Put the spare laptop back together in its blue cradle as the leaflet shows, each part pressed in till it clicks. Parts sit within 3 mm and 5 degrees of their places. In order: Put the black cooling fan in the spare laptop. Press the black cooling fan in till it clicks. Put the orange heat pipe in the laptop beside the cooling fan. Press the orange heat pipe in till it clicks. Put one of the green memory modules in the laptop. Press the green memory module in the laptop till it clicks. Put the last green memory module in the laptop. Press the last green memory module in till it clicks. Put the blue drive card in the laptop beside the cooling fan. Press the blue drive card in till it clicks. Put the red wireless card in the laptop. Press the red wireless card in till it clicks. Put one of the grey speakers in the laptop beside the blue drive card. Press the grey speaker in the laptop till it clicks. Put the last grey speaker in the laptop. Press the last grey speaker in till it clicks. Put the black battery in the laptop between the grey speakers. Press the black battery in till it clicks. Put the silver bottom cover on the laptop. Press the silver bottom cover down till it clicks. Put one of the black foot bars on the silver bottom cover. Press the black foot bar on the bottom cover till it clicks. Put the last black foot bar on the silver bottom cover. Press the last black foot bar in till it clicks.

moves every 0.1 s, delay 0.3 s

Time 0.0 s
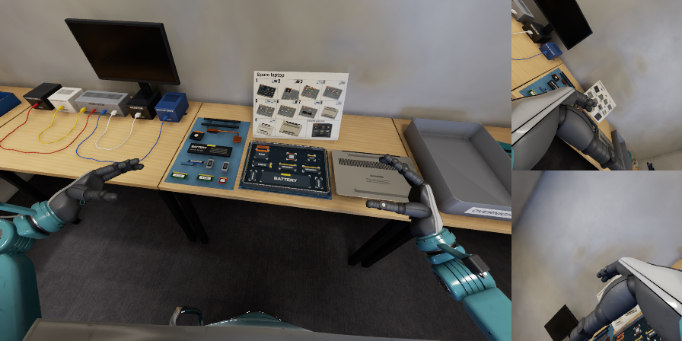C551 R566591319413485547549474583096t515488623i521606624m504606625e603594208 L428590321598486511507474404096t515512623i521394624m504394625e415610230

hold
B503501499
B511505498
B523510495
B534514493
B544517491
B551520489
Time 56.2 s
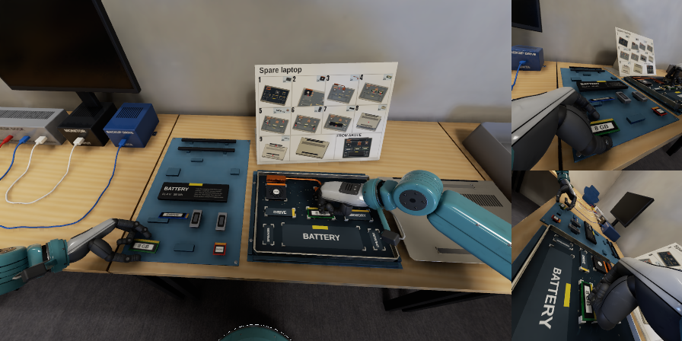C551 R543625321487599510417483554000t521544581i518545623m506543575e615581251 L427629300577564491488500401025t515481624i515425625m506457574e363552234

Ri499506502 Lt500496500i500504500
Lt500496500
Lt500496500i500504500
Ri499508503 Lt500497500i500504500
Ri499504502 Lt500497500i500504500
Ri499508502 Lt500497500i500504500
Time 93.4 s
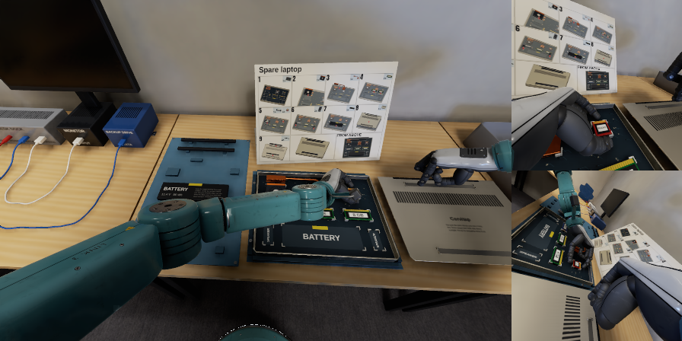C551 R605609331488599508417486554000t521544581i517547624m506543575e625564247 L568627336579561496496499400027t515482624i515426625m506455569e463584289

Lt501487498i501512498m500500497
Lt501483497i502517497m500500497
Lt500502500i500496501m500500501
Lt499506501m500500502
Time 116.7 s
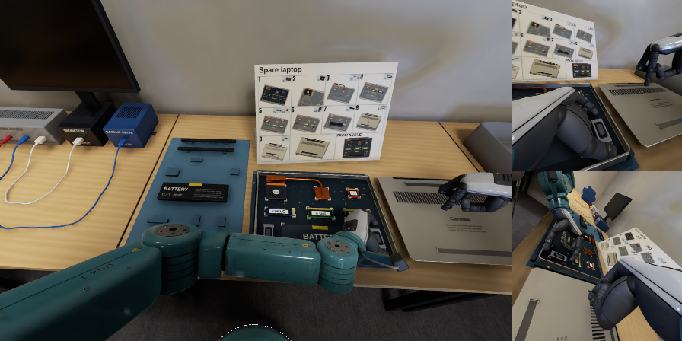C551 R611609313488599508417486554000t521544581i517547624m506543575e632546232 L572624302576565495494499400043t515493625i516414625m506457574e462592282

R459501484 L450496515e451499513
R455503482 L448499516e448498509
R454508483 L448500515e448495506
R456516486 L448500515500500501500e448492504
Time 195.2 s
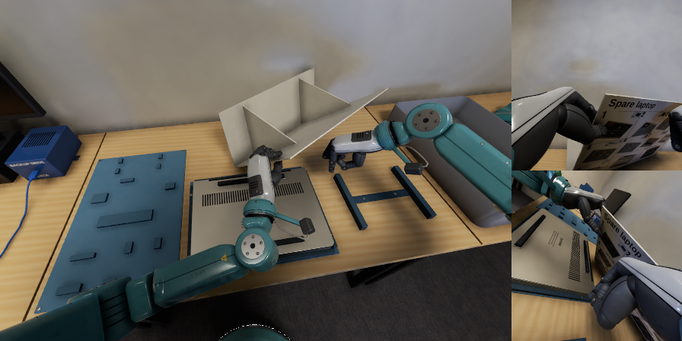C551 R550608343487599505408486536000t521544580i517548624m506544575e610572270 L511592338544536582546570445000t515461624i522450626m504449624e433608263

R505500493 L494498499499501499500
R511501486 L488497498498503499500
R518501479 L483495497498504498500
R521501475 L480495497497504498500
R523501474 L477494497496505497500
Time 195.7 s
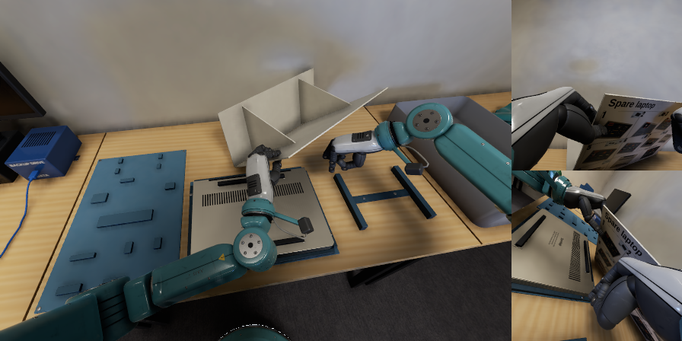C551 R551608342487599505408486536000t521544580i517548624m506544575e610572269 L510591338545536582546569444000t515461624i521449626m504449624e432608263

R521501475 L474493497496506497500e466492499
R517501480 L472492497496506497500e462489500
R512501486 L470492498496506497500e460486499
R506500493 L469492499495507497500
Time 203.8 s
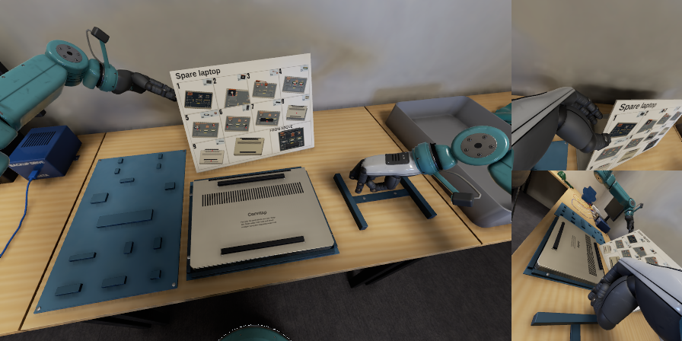C551 R562609326487599505408486536000t521544580i517548624m506544575e622568253 L437580388590542492515452414030t515475624i521430625m504431625e397550298

R447500517e471513533 L482504453508501504500e452502447
R445499518 L488506449510502505500e457499444
R446499518 L491508448510502506500e465495445
R446500518 L495511449510503506500e473492447
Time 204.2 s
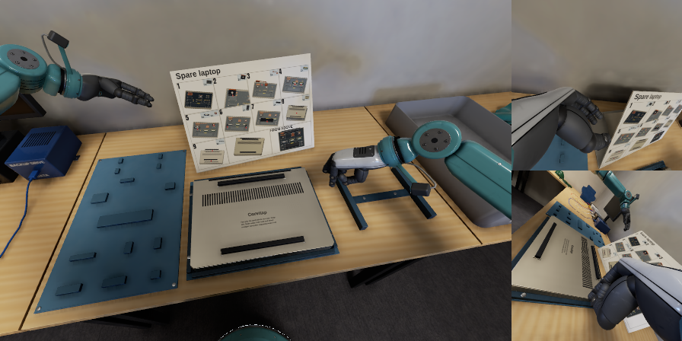C551 R545609332487599505408486536000t521544580i517548624m506544575e615572263 L424579376589546494516457411030t515475624i521430625m504431625e383549287

R445500519 L500513449510503505500
R445503518 L502515449510502505500
R447507516 L503516451509502506500
R454513511 L504514455509502506500
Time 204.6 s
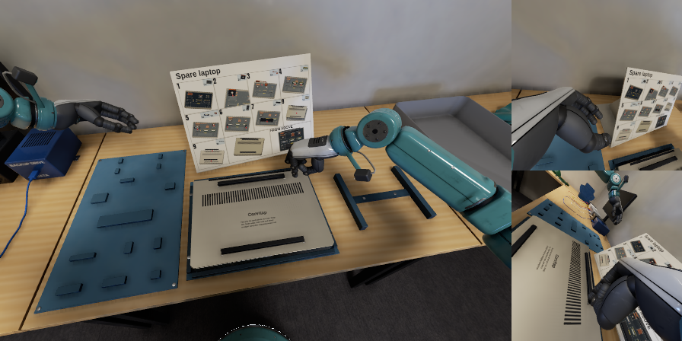C551 R522609340487599505408487536000t521544580i517548624m506544575e600576277 L420584355584554500517473405030t515475624i521430625m504431625e368547263

R463518506 L504512461510503505500
R475519502 L503510469510502505500
R485515500 L502507478509502505500
R494509499 L501504488505501504500
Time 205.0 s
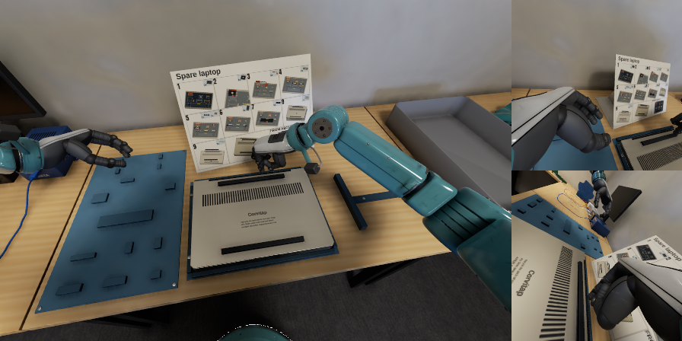C551 R501613346487599505408487536000t521544580i517548624m506544575e582578287 L421590335579561506517488402030t515475624i521430625m504431625e362540245

hold
R500501500
hold
R500500500
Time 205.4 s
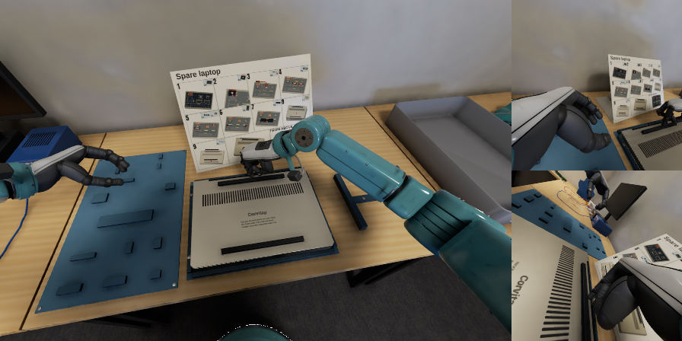C551 R496618346487599505408486536000t521544580i517548624m506544575e576580288 L421593327575565512516500401030t515475624i521430625m504431625e361535237

hold
R501504500
R501511500
R502516499
R502517498
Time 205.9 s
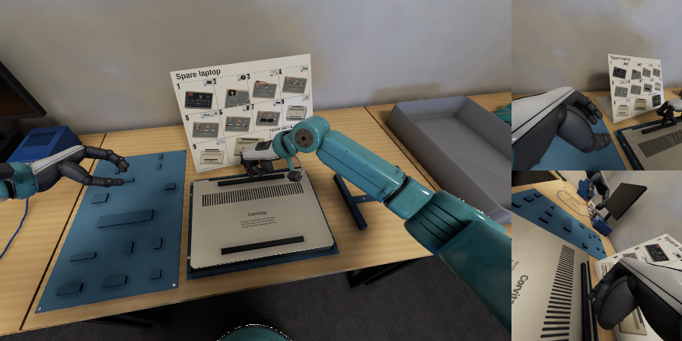C551 R496619346487599505408486536000t521544580i517548624m506544575e576580288 L421593327576565511515499401030t515475624i521430625m504431625e361535237

R504520498i500502501
hold
R503510498
R501492499
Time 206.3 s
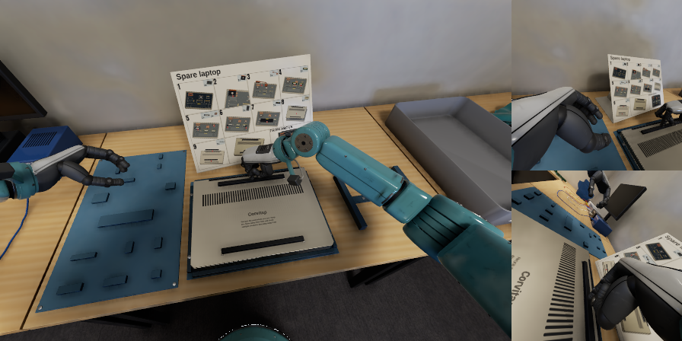C551 R496621347485599506408484536000t521544580i518546624m506544575e576582287 L421593328576564511515499401030t515475624i521430625m504431625e361535238

R505477500i499503501
R514466502i499502501
R529469500i500501500
R542475497i500499500
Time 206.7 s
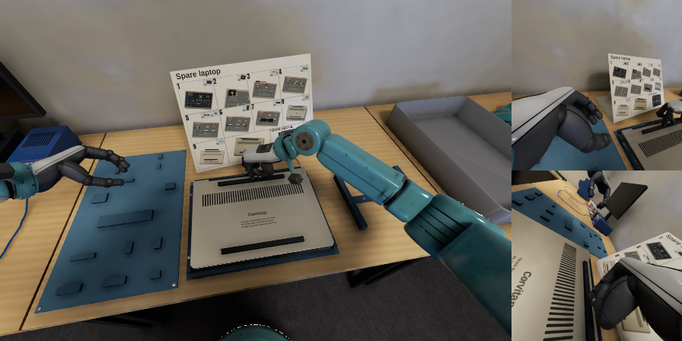C551 R496619346487599505408486536000t521544580i518547624m506544575e576581287 L421593327576565511515499401030t515475624i521430625m504431625e361535237

R551480494e541489488
R555485491
R556489491
R555492490
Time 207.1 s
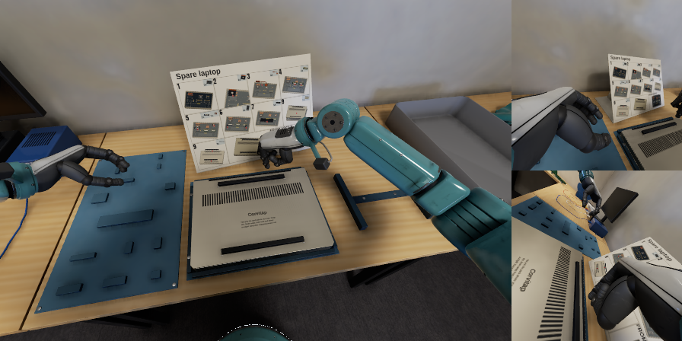C551 R510607346487599506408486536000t521544580i517548625m506544575e585577286 L421593327576564511515499401030t515475624i521430625m504431625e361535237

R555493490
R555493490 L500500500
R552493490
R546493491
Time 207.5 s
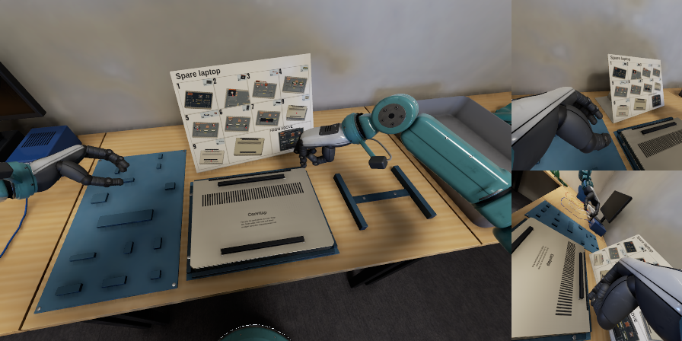C551 R533602341487599506408486536000t521544580i517548625m506544575e602573278 L421593327576564511515499401030t515475624i521430625m504431625e361535237

R537495493
R527496496
R516498498
R507499499
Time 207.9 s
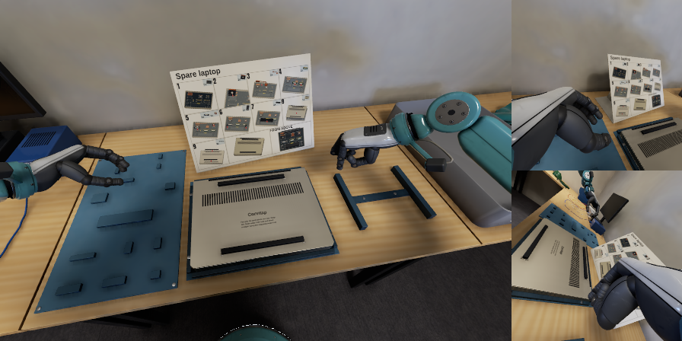C551 R554599337487599506408486536000t521544580i517548625m506544575e614569267 L421593327576564511515499401030t515475624i521430625m504431625e361535237

hold
hold
hold
hold
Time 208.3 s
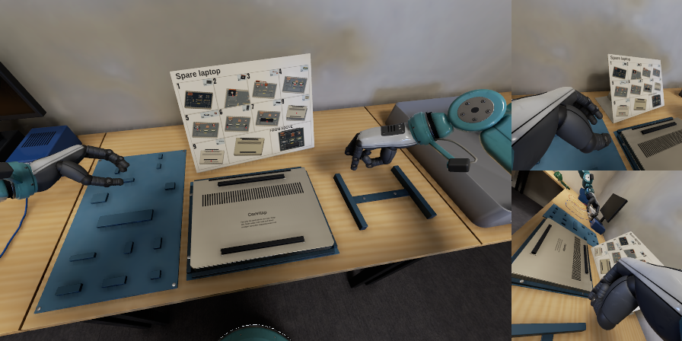C551 R560598336487599505408486536000t521544580i517548625m506544575e617567264 L421593327576564511515499401030t515475624i521430625m504431625e361535237

hold
R499501500
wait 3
Rt500501502i499503501
Rt499500515i498517504
Rt497483537i497537504
Rt495455540i499547499
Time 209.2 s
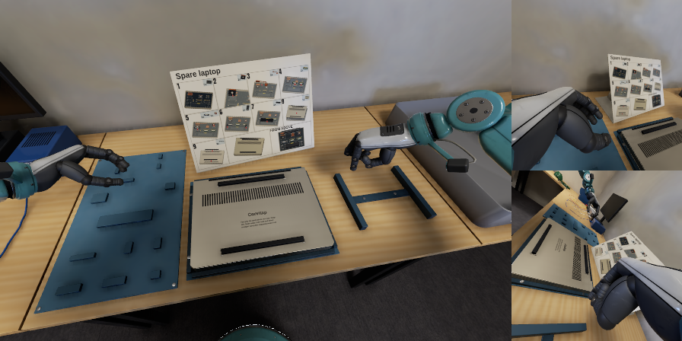C551 R560599336487599505408486536000t521544580i517548625m506544575e617567264 L421593327576565511515499401030t515475624i521430625m504431625e361535237

Rt495446526i499535497
Ri501519497
Rt500483499i501511497
Rt500494498
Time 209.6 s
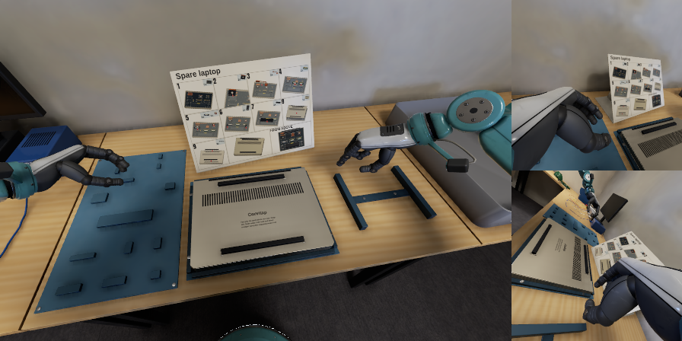C551 R560599336487599505408486536034t517518622i515589628m506544575e617567264 L421593327576565511515499401030t515475624i521430625m504431625e361535237

hold
Ri500503499
Rt500499500
hold
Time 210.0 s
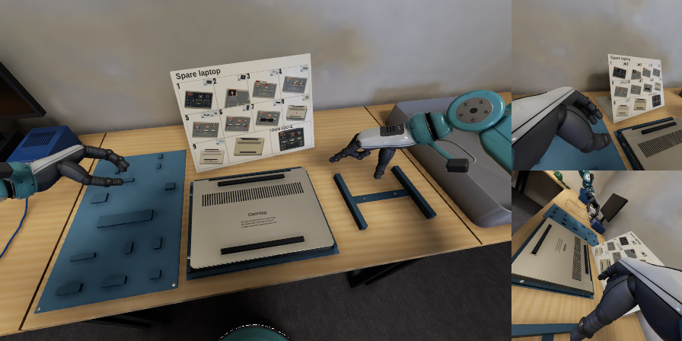C551 R560599336487599505408486536070t515489623i516603625m506544575e617567264 L421593327576565511515499401030t515475624i521430625m504431625e361535237

hold
hold
hold
hold
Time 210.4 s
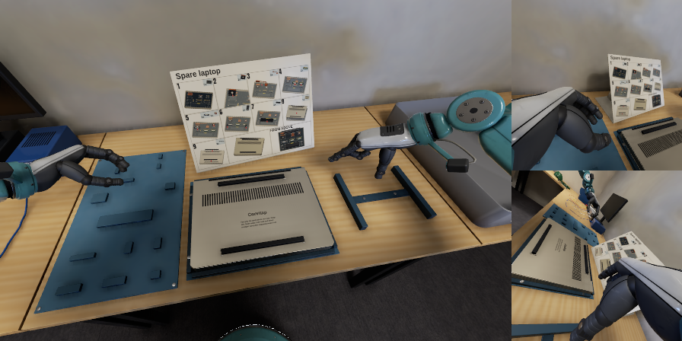C551 R560599336487599505408486536072t515487623i516606624m506544575e617567264 L421593327576565511515499401030t515475624i521430625m504431625e361535237

hold
hold
hold
hold
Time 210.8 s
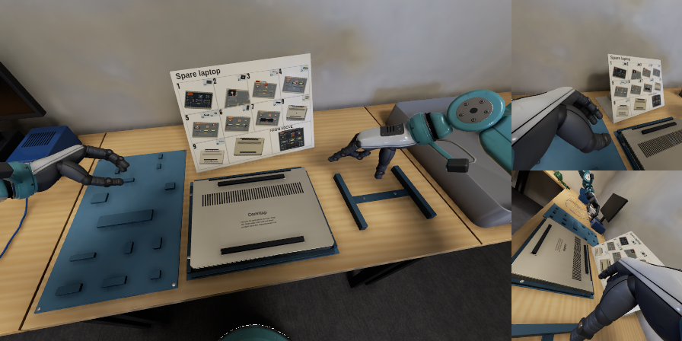C551 R560599336487599505408486536072t515488623i516606624m506544575e617567264 L421593327576565511515499401030t515475624i521430625m504431625e361535237

hold
hold
hold
hold
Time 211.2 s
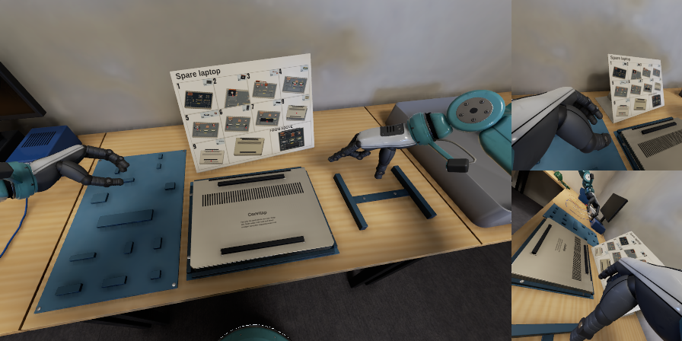C551 R560599336487599505408486536072t515488623i516606624m506544575e617567264 L421593327576565511515499401030t515475624i521430625m504431625e361535237

done
